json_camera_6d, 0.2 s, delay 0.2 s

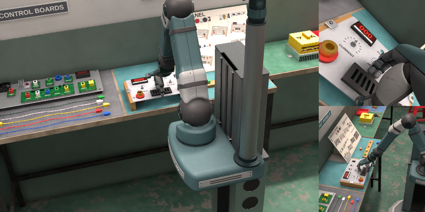R 4 -73 1986, 6 83 56, -24 -53 81, 50, tips 15 14 124, 21 79 125, 4 79 125. Base. Camera 1117, -6 -83 -56
{"arm": {"position": [0.004, -0.073, 1.986], "rotation": [-0.968, 0.188, -0.166, -0.242, -0.530, 0.812], "gripper": 0.050, "thumb": [0.015, 0.014, 0.124], "index": [0.021, 0.079, 0.125], "middle": [0.004, 0.079, 0.125]}, "base": [0.000, 0.000, 0.000]}

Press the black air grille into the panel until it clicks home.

{"arm": {"position": [0.006, -0.084, 1.977], "rotation": [-0.968, 0.187, -0.167, -0.243, -0.531, 0.812], "gripper": 0.039, "thumb": [0.015, 0.020, 0.124], "index": [0.021, 0.073, 0.125], "middle": [0.004, 0.073, 0.125]}, "base": [0.000, 0.000, 0.000]}
